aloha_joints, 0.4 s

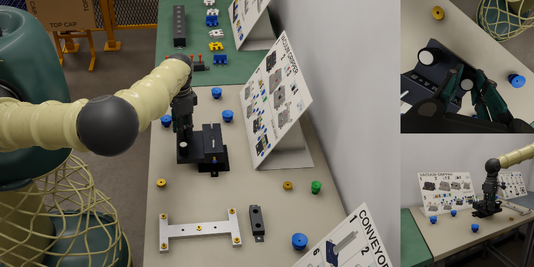R joints 117 31 66 123 -75 -70 -121, 565 -8 99, 0 0 -100, -44 90 0, 28. Torso joints 593. Camera 728 -1095 1017, -7 76 -65, 100 7 -3
[2.037, 0.534, 1.151, 2.149, -1.310, -1.222, -2.115, 0.25, 0.593]

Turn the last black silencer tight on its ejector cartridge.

[2.107, 0.504, 1.075, 2.151, -1.272, -1.154, -1.279, 0.00, 0.592]
